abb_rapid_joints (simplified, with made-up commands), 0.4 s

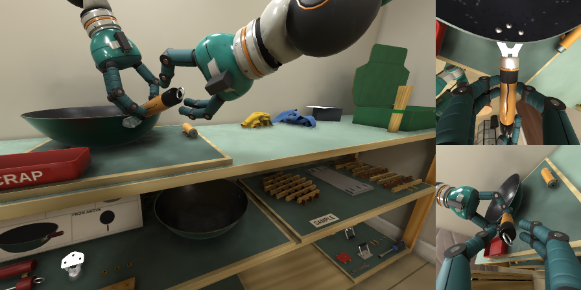R joints 148 23 -124 108 -40 -33 -55, 433 258 936, 19 93 -32, 56 -37 -74, 37, tips 0 -29 145, 12 25 147, -12 26 147. L joints 137 115 -112 117 -65 64 15, 444 356 909, 20 -34 -92, 97 -10 24, 21, tips 0 19 145, 12 -19 146, -12 -18 146. Torso joints 375. Base. Camera 177 43 943, 85 44 -30, 46 -89 0
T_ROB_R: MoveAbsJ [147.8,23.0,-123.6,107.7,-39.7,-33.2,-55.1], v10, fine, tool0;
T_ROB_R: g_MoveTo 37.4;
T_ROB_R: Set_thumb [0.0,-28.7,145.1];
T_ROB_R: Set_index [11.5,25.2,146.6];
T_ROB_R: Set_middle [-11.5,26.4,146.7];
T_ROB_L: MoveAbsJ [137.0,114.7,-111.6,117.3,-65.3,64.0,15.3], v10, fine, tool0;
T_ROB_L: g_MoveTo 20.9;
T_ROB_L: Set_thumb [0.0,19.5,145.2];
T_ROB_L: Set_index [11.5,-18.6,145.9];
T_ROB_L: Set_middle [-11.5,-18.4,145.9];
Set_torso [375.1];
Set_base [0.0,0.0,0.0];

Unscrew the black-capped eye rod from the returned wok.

T_ROB_R: MoveAbsJ [148.0,22.8,-123.6,107.8,-39.3,-33.4,-55.3], v10, fine, tool0;
T_ROB_R: g_MoveTo 37.0;
T_ROB_R: Set_thumb [0.0,-27.6,145.2];
T_ROB_R: Set_index [11.5,25.6,146.5];
T_ROB_R: Set_middle [-11.5,27.2,146.7];
T_ROB_L: MoveAbsJ [137.0,114.4,-111.6,116.8,-65.1,64.3,14.9], v10, fine, tool0;
T_ROB_L: g_MoveTo 6.2;
T_ROB_L: Set_thumb [0.0,-15.9,126.8];
T_ROB_L: Set_index [11.5,12.1,129.1];
T_ROB_L: Set_middle [-11.5,11.1,130.3];
Set_base [0.1,0.0,0.0];
